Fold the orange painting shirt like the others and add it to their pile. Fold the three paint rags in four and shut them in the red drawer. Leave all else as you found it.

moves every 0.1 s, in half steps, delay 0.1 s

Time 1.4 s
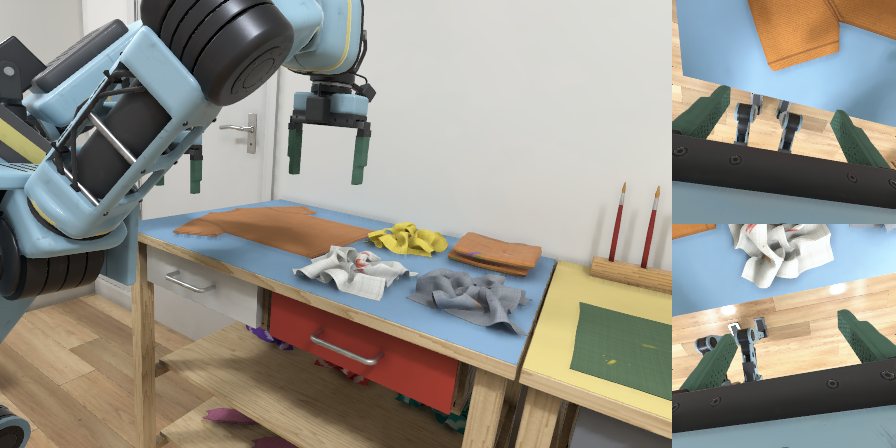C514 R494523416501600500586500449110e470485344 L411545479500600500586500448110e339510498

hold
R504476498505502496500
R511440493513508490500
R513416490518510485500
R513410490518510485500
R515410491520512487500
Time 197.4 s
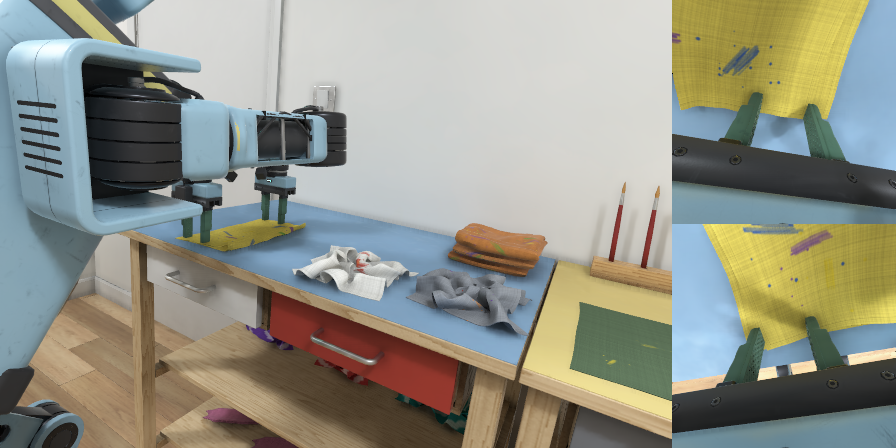C514 R425571472500600500585500447046e491509433 L460572529500600500416500554046e394513489

hold
R499488502 L499488502
R502472501498498499490 L498472503500498500490
R509466501500490500490 L491468506500488500493
R516470501500480500487 L485474509500478500488
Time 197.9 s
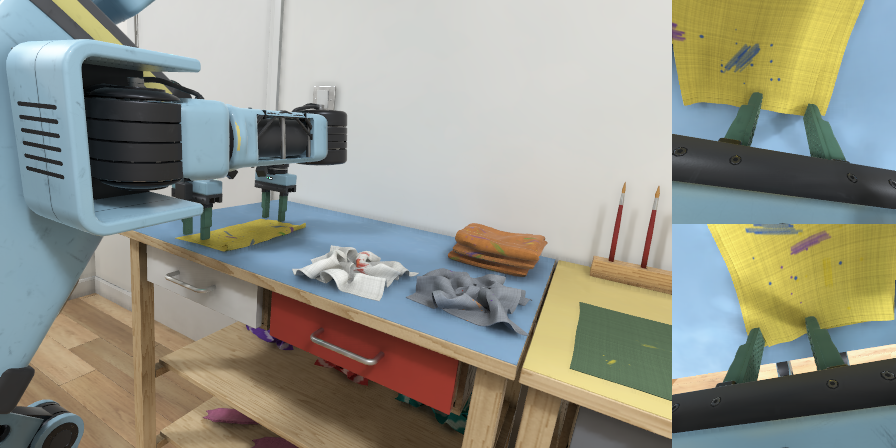C514 R425569472500600500585500448045e491507433 L460569529500600500415500553044e394512488

R521472501500474500500 L481476512500474500500e468480525
R523474505500472500500 L481478512500472500500
R531486519500468500500 L486488508500468500500
R540498534500466500500 L493496503498466499500
R543502541500464500500 L496500502500464500500
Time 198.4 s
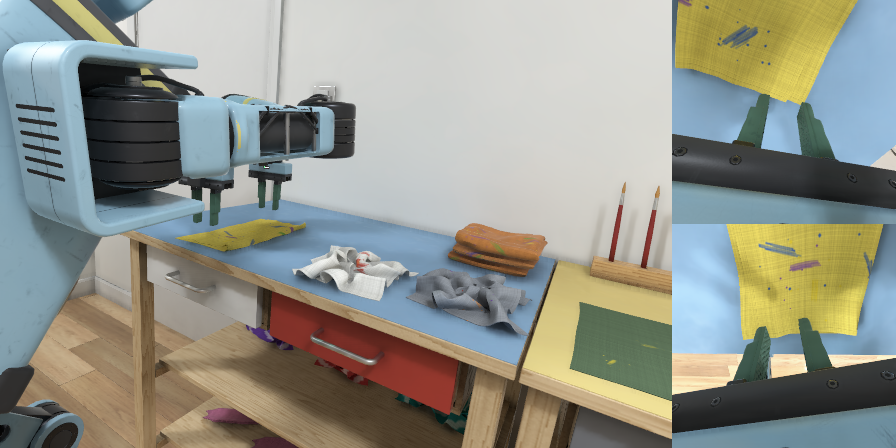C514 R431562474500600500595500470032e494504431 L456563531500600500405500530032e388508494

R543502541500464500500 L494502501500464500500
R543502541500464500500e505500496 L494502501500464500500
R543502541500464500500e500496500 L496500502500464500500
R543500541500464500500 L497500501500464500500
R544502539500462500500 L494500501500464500500
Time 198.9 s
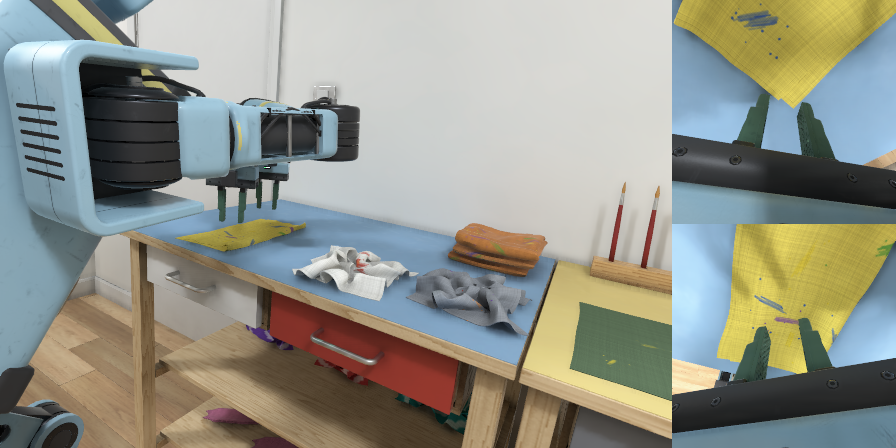C514 R443562485500600500600500503032e495505429 L454563532500600500400500496032e386508496

R543502541500462500500 L494500501500464500500
R543502541501464498500 L496500502500464500500
R543502541501464498500 L496500502500464500500
R543502541500464500500 L494502501500464500500
R543502541500464500500 L494500501498464499500e497494505
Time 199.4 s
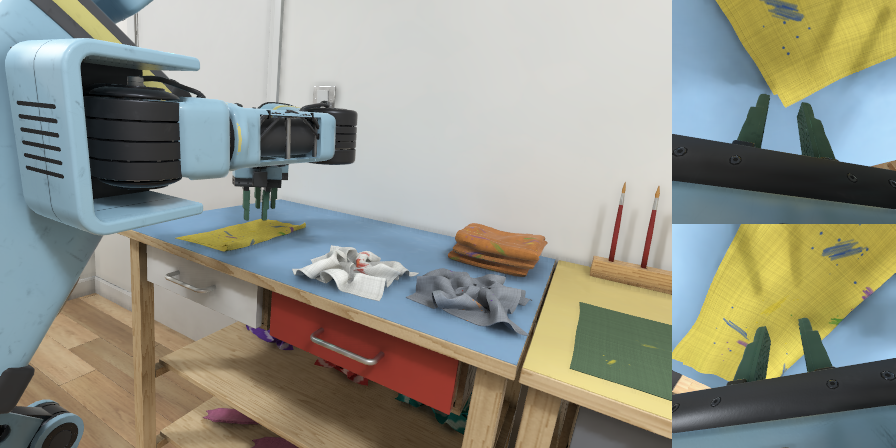C514 R455563496500600500593500538032e494507431 L453563532500600501407500462032e384508497

R545502542501464498500 L497500501498464499500
R543502541501462498500 L496500502500464500500
R543502541500462500500 L494502501499464502500
R543500541502464501500 L494500501499464502500
R543500541502464501500 L494500501500464500500
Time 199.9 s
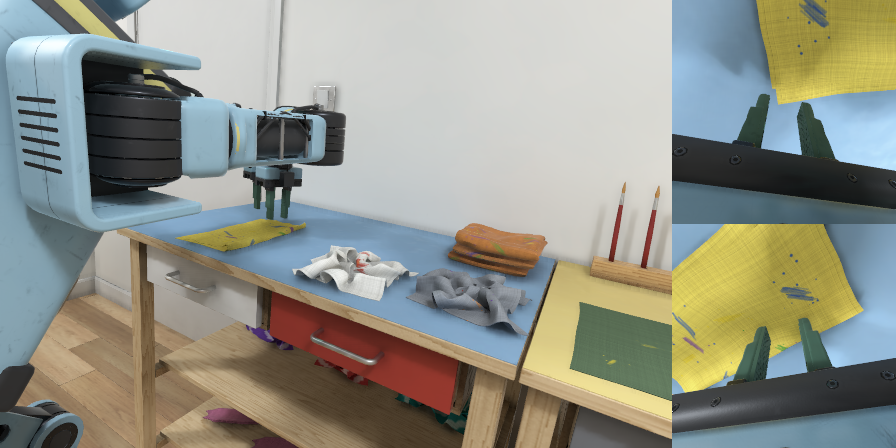C514 R467563508500600499574501567032e489508434 L452563533500600500426500433032e383508498

R543500541501464498500 L496500502500464500500
R541502540501466498500 L496500502500466500500
R525502525501478498500 L498500499500480500500
hold
L501500498500500500500
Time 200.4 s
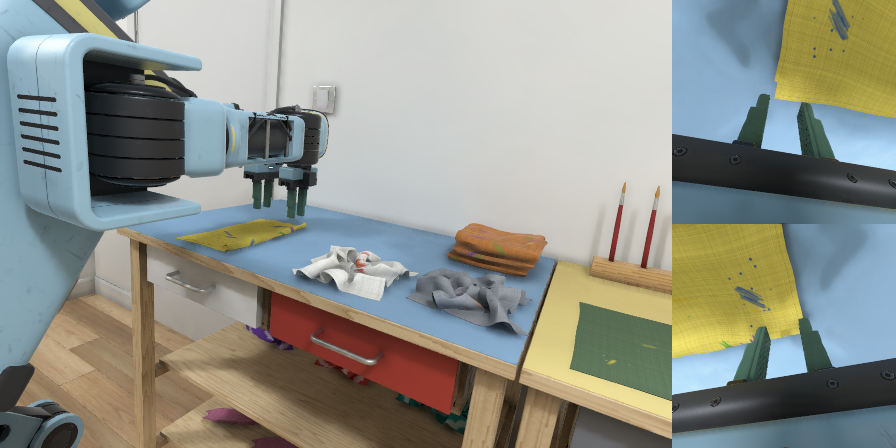C514 R477563517500600500551501586032e478509440 L451563533500600500449500414032e382508499

hold
R502500501500500500500
hold
R501504498500500500504 L500506496500500500504
R504514490 L501514487
